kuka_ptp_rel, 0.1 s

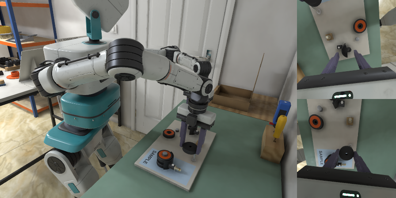R joints 113 12 -127 80 -59 66 -18, 513 -77 886, -1 0 -100, 95 -32 -1, 59. L joints 87 31 -86 88 87 -92 128, 507 143 886, 0 0 -100, -95 32 0, 62. Torso joints 325. Base. Camera 519 -706 1372, -26 87 -43, 95 30 4

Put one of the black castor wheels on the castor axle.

R: PTP_REL {A1 -1.13, A2 -1.16, A3 0.30, A4 -2.96, A5 0.25, A6 0.75, A7 -1.24}
R: GRIP(48.8)
